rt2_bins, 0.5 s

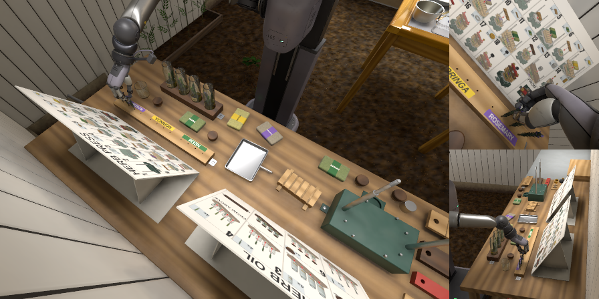R 627 -292 89, 0 0 -100, 100 0 0, 2, tips 13 32 105, 20 48 105, 5 45 105, -8 34 55. Base. Camera 863 277 652, -40 -28 -87, -58 82 0

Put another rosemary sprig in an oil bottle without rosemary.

0 116 138 199 128 128 128 255 128 127 129 128 128 128 128 128 128 128 129 126 128 128 128
